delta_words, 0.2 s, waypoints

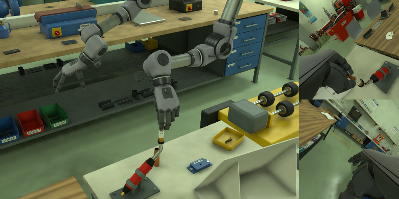R -341 671 1287, -15 99 0, -93 -15 -33, 96, tips 15 -12 123, 26 105 124, 5 106 125, -16 106 122, -40 102 103. L 45 655 986, -1 100 1, -26 -1 97, 14, tips 15 -33 125, 22 -61 125, 5 -61 125, -11 -40 66, -27 -38 59. Camera 1685, 0 49 87, 100 0 0

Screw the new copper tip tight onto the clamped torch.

R right 0 L up 1 near 1 ccw 29 tipright 1 open 1t500500500i500499500m500499500r500500500l500500500
